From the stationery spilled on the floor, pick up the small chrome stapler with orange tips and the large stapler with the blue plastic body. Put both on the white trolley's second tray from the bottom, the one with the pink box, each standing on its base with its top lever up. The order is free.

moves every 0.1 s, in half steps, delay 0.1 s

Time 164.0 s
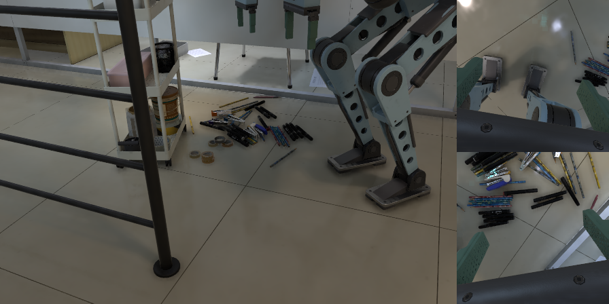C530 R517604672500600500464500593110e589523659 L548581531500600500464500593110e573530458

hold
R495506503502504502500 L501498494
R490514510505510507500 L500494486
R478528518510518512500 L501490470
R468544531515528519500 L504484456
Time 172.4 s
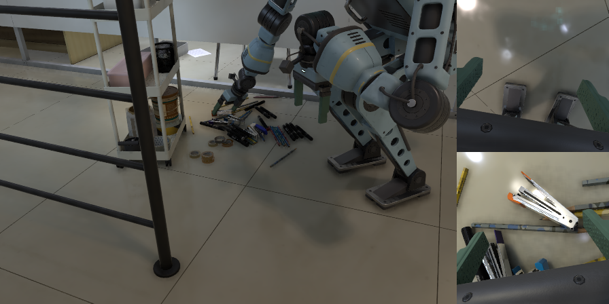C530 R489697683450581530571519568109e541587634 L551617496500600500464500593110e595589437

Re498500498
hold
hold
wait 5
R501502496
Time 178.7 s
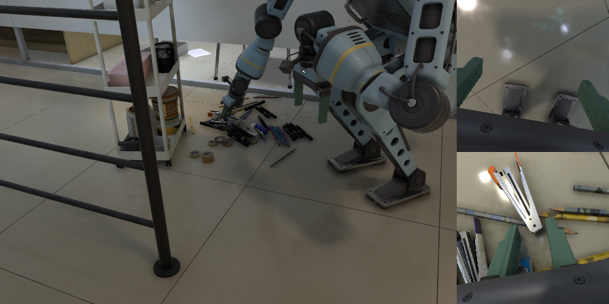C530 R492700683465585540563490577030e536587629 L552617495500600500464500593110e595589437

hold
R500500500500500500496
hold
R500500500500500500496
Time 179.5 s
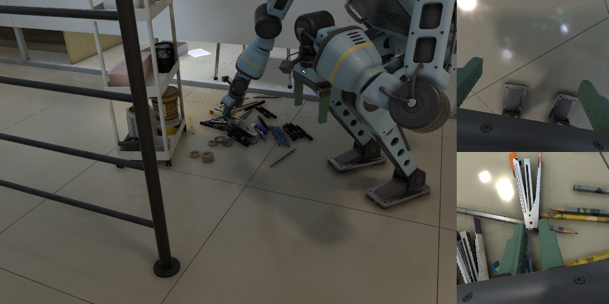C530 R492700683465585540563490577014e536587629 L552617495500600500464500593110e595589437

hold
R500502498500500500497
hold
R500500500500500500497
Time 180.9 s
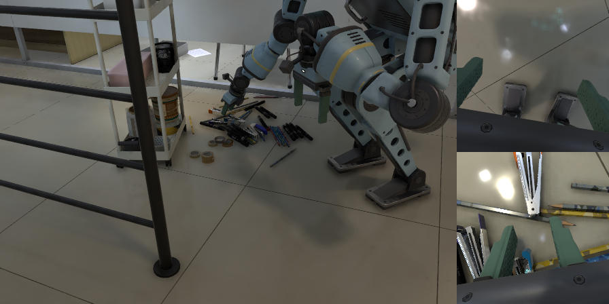C530 R493696681465585539563490577042e555592629 L552617495500600500464499593110e595589437

R501484496
hold
hold
hold
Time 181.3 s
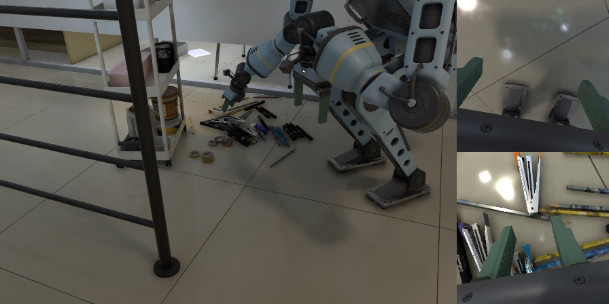C530 R494692681465585540563490577042e561593629 L552617496500600500464500593110e595589437

R498498500
R502498498
R514498499498504500500
R531494497498508502500
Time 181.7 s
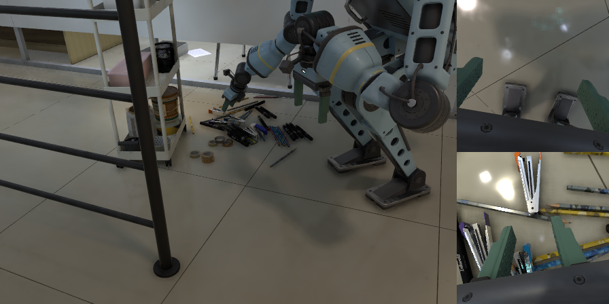C530 R495692680466585539564490577042e562593628 L552617496500600500464500593110e595589437

R550488495499510504500
R568486494497514504500
R583484492497520504500
R591484492497522504500
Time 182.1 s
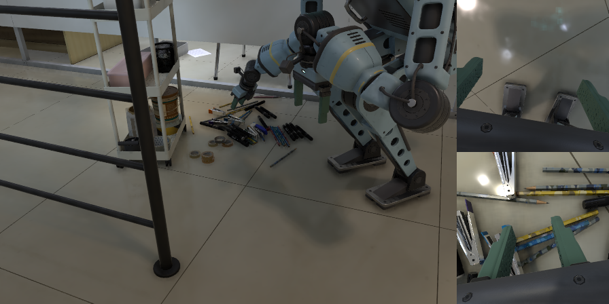C530 R506689679467585541570493571042e573593626 L552617495500600500464500593110e595589437

R597490493497522504500
R595496493497522504500
R595504491499522506500
R593508492499520506500
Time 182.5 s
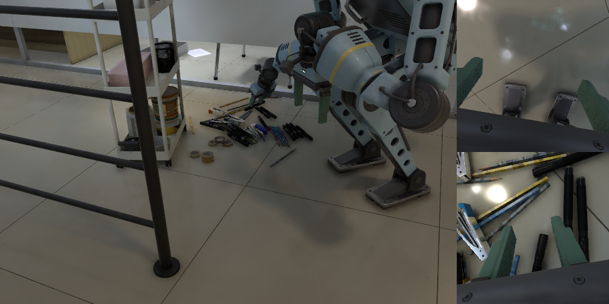C530 R530687677472585545583497556042e593592616 L552617495500600500464500593110e595589437

R581508492499518504500
R564506495500516502500
R543506496500512502500
R529504497500506502500
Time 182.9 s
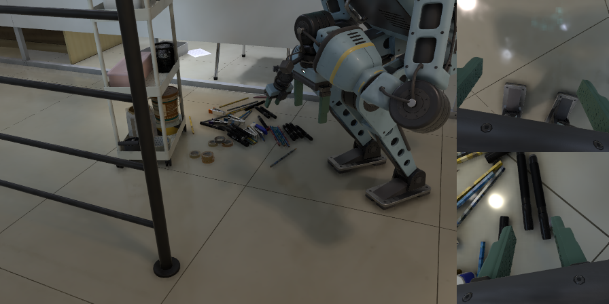C530 R543689676476585547588499547042e599591611 L552617495500600500464500593110e595589437

hold
hold
hold
hold
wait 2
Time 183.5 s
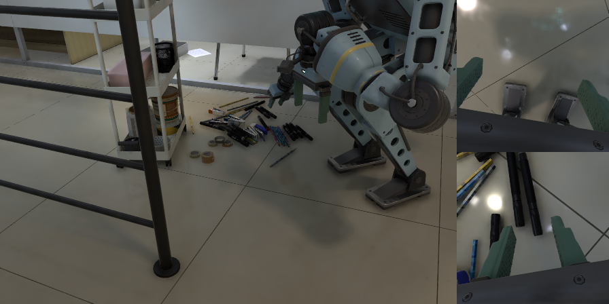C530 R546689676476585547589500545042e600590610 L552617495500600500464500593110e595589437

R498500502
hold
hold
hold
R500506500498500500496
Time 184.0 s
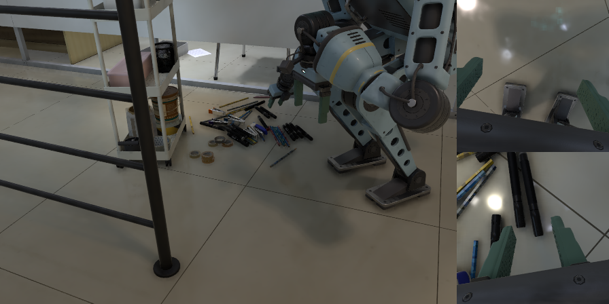C530 R546689676476585547589500545042e600590610 L552617495500600500464500593110e595589437

R502514500
R500522498498500500496
R503532496498502498500
R500534500498502498496
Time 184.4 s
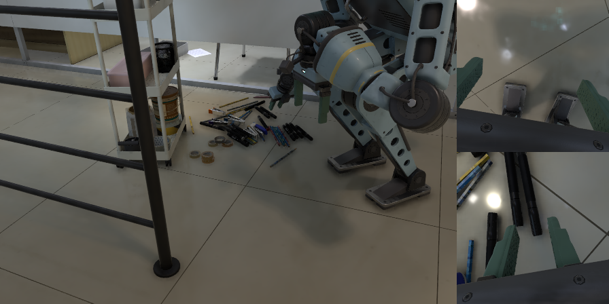C530 R546693676476585546589500545034e598591611 L552617495500600500464499593110e595589437

R500532502
R500528502500500500496
R500524500
R498518502
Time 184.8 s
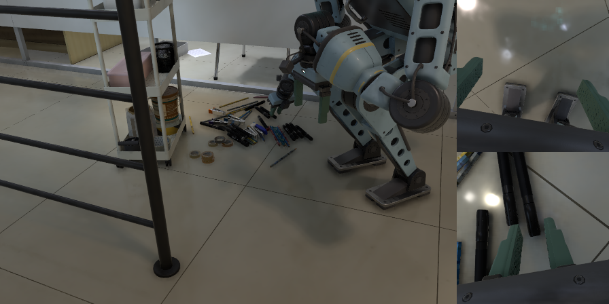C530 R546700676477586546589500545026e591593612 L552617495500600500464499593110e595589437

R500514502
R500510500
R500506500
R500504500500500500497
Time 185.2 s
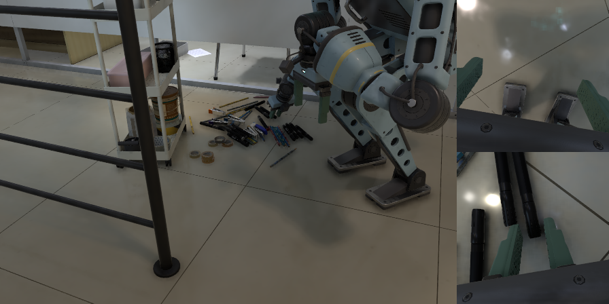C530 R546703676477586546590500545026e587595613 L552617495500600500464500593110e595589437

hold
hold
hold
hold
hold
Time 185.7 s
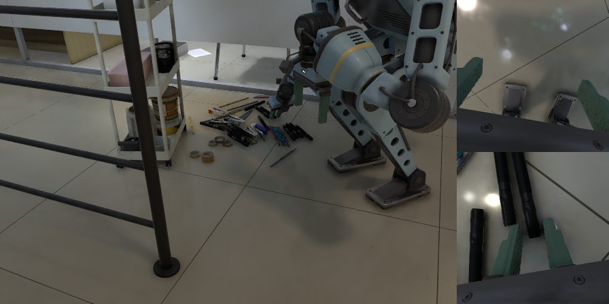C530 R546703676477586546590500545023e587595613 L552617495500600500464500593110e595589437

hold
hold
R500500500500500500493
hold
R500500500500500500493
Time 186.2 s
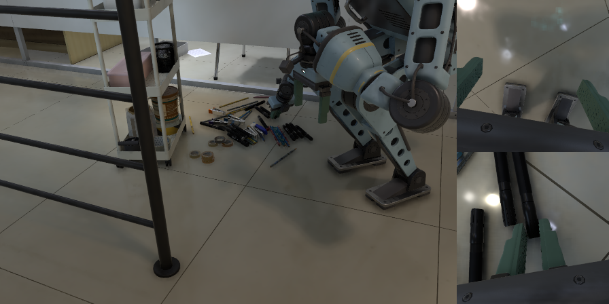C530 R546703676477586546589500545016e587595613 L552617495500600500464500593110e595589437

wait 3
R500500500500500500494
hold
hold
R500494500
R500488500
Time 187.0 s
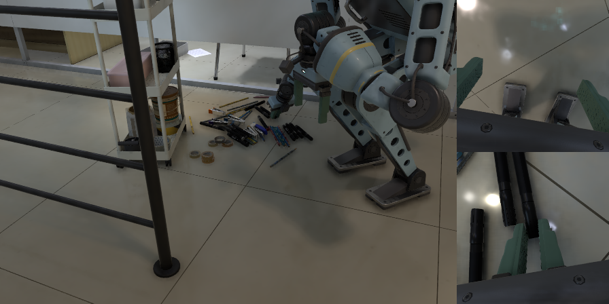C530 R546703676477586546589500545014e587595613 L552617496500600500464500593110e595589437

R502478500
R502470500
R500472500
R500478500
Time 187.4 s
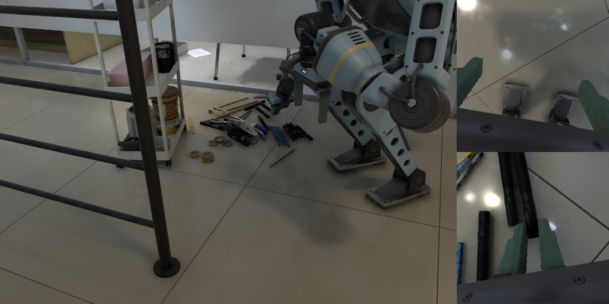C530 R546698676477586546590500545014e592593612 L552617495500600500464500593110e595589437

R500488500
R500496500
hold
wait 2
R498490500500498500500
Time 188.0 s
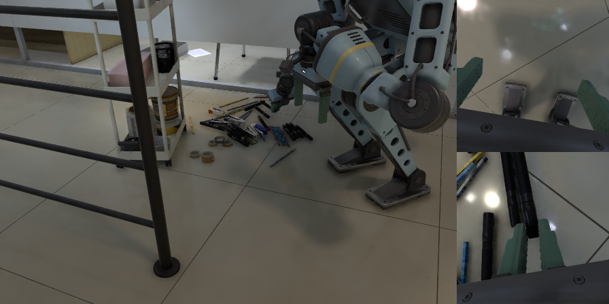C530 R546695676477586546589500545014e595592612 L552617495500600500464500593110e595589437

R496478501500496498500
R491468505503490494500
R484464507508482491500
R476464510512470488500
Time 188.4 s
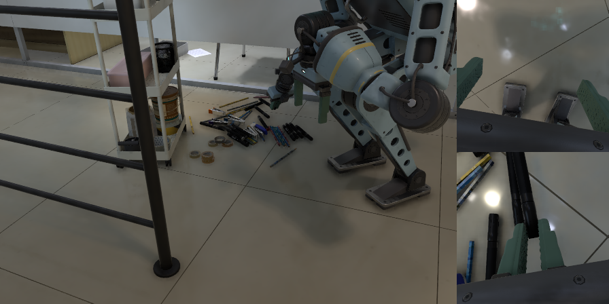C530 R545691677477586546588498548014e598591612 L552617495500600500464500593110e595589437

R467466514517462485500
R461470515520458481500
R461476515520454479500
R458478517520452479500
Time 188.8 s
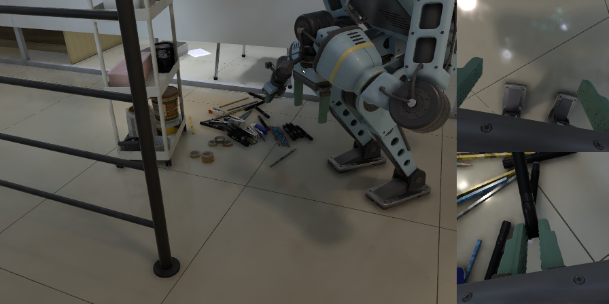C530 R537683680473582550567479571014e600588619 L552617495500600500464500593110e595589437

R458478517520454479500
R457478515520454477500
R457478515522454478500
R458480517523456476500
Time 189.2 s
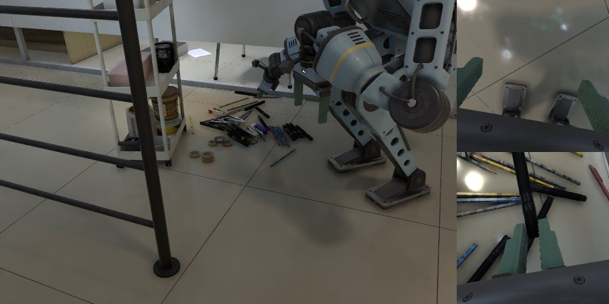C530 R527678683469579553533457584014e598585628 L552617495500600500464500593110e595589437

R459482515525458476500
R459482515525456476500
R459482515525456476500
R458482517525458476500
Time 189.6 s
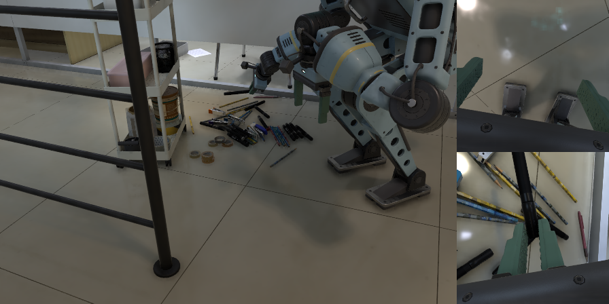C530 R519674686465575556500441580014e594583634 L552617495500600500464500593110e595589437

R457484515525458476500
R457484515525458474500
R459486515527460474500
R459486515527462474500
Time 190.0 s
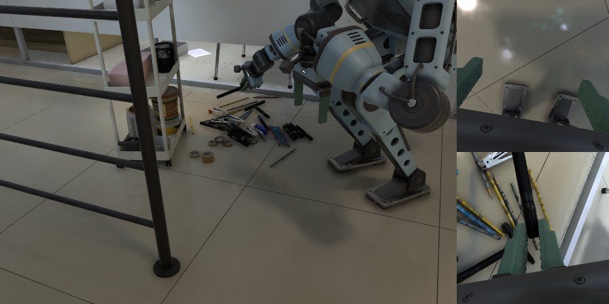C530 R510671689460571558464430562014e588580643 L552617495500600500464500593110e595589437

R459488515527462472500
R459490515529462473500
R459490515529462473500
R457488515529462473500
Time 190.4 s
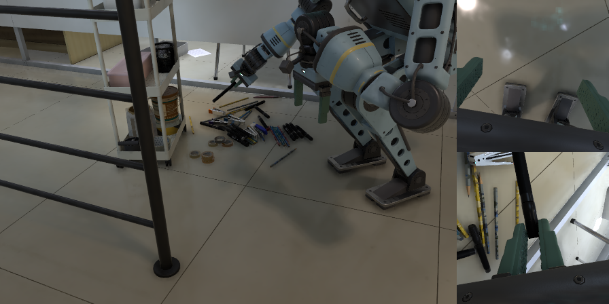C530 R501668693457566561435430531014e579577650 L552617495500600500464500593110e595589437

R457490515529462473500
R459492515529464473500
R459492515530466471500
R459492515532466471500
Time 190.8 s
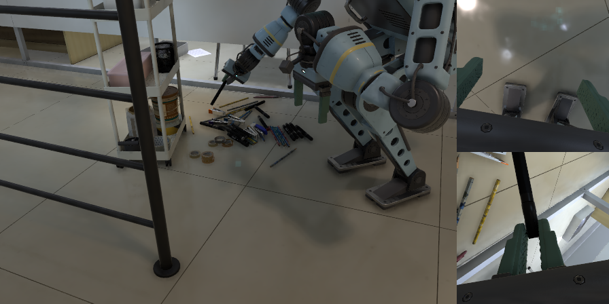C530 R491666696452561563417445490014e567575655 L552617495500600500464500593110e595589437

R459494515532466471500
R459494513534466471500
R459494513534468471500
R461498513531470473500
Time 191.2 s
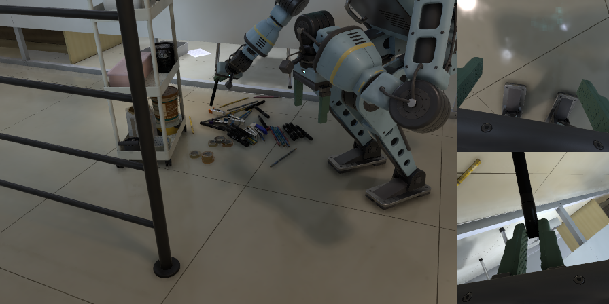C530 R483665699449556565414468460014e559574655 L552617495500600500464500593110e595589437

R465500512527474474500
R472504507522480480500
R481508505515484486500
R491512503507490493500
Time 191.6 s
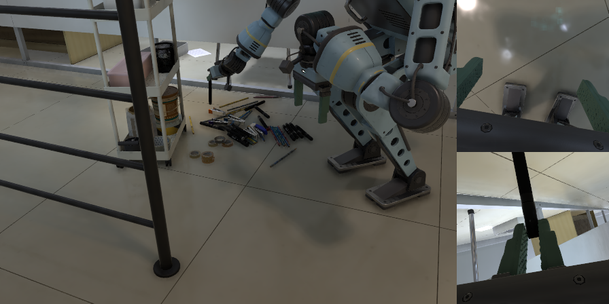C530 R475664702446552566421495439014e551575652 L552617495500600500464500593110e595589437

R496510501
hold
R500502500500500500500
hold
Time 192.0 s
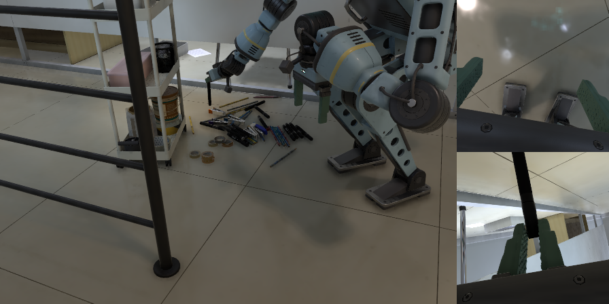C530 R473666702445552565423499436014e548577650 L551617496500600500464500593110e595589437

hold
R500504498
R500512500
R500520500
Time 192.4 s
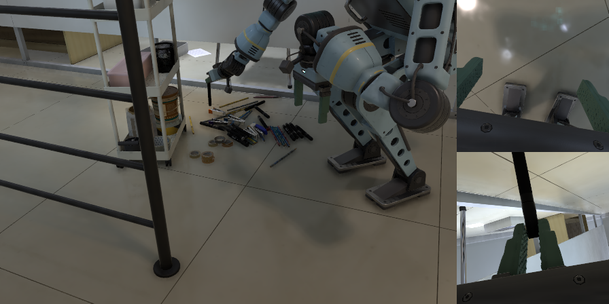C530 R473667702445552565423499436014e548577650 L552617495500600500464500593110e595589437

R500522500
R500520500
R502516498
R505508495
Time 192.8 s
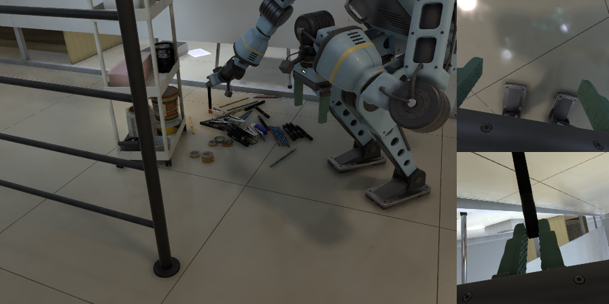C530 R474672702445552565423499436014e544581644 L552617496500600500464500593110e595589437

R508504491
R510502490
R512500490
R512498490
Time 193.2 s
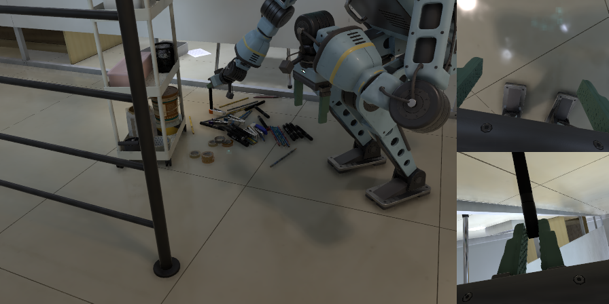C530 R475673700445552565423499436014e545581644 L551617495500600500464500593110e595589437

R510500488
R510500488
R512500490
R512500490
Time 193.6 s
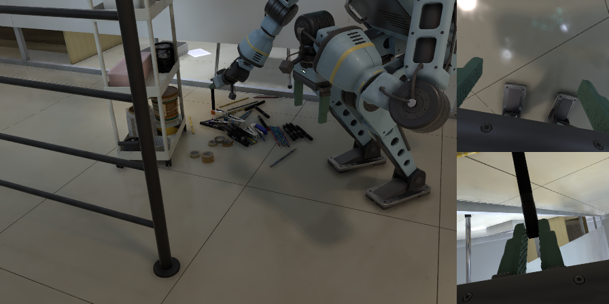C530 R478673698445552565423499436014e549581646 L552617495500600500464500593110e595589437

R510500490
R508500491
R505500493
hold
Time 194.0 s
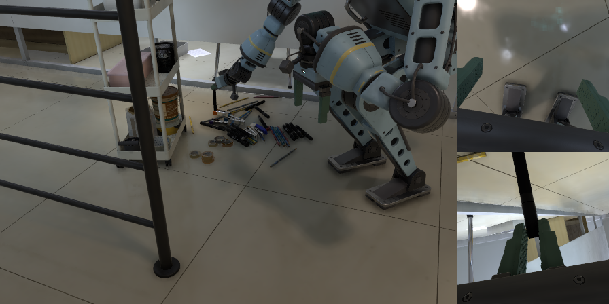C530 R480672696445551565423499436014e552580647 L552617495500600500464500593110e595589437

hold
hold
R498500502
R497496504
R495488505
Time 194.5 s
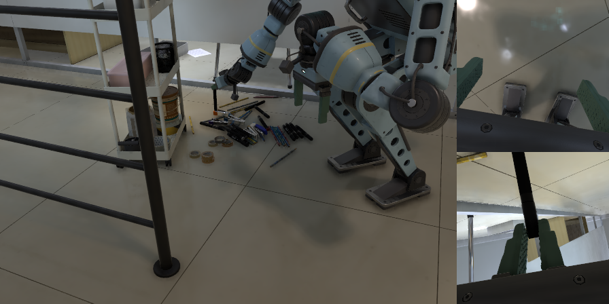C530 R480673696445552565423499436014e552580647 L552617495500600500464500593110e595589437

R495480507
R495470505500502500500
R500462502498504502500
R508464499492508509500
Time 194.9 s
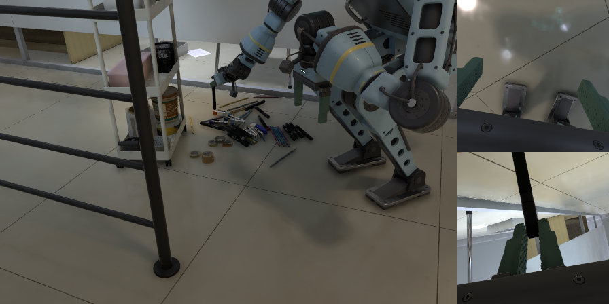C530 R479668697445552566423499436014e554577651 L551617496500600500464500593110e595589437

R519476495483516515500
R530490491476524522500
R536500490469530527500
R539508489466534531500
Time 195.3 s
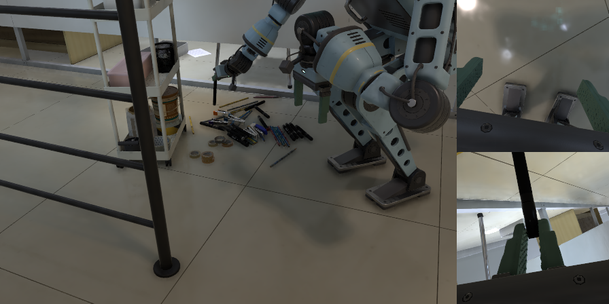C530 R483663696447554566417483447014e560572656 L552617495500600500464500593110e595589437

R539508489466534531500
R539508489468534529500
R539508489468534529500
R539510487468534531500
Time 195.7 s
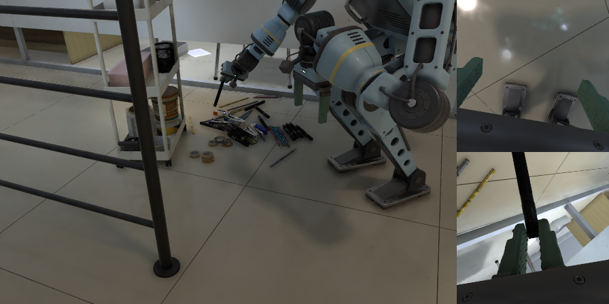C530 R493665693452560564415451482014e571574655 L552617495500600500464500593110e595589437

R541510489468536531500
R541510489470538529500
R539512487471538527500
R539512487471538527500
